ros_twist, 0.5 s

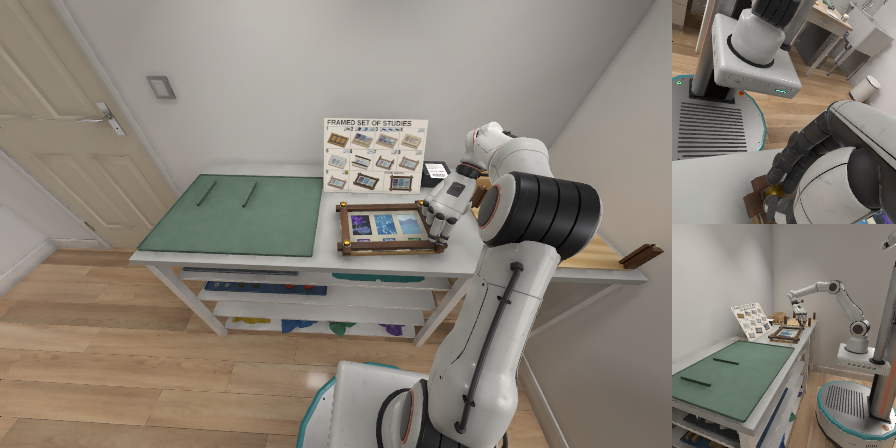R 541 -95 76, -1 -3 -100, -81 59 0, 11, tips 23 49 176, 34 81 178, 9 82 177, -14 61 80, -31 59 72. Base. Camera 22 168 609, 70 10 -71, 15 -99 0

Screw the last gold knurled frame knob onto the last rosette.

twist: {linear: {x: 0.000, y: 0.000, z: 0.001}, angular: {x: 0.01, y: 0.00, z: -0.43}}
gripper: {position: 0.000}
thumb: {thumb_x: -0.002, thumb_y: -0.001, thumb_z: 0.001}
index: {index_x: 0.000, index_y: 0.000, index_z: 0.000}
middle: {middle_x: 0.000, middle_y: 0.000, middle_z: 0.000}
ring: {ring_x: 0.000, ring_y: 0.000, ring_z: 0.000}
little: {little_x: 0.000, little_y: 0.000, little_z: 0.000}
cmd_vel: {linear: {x: 0.000, y: 0.000}, angular: {z: 0.000}}
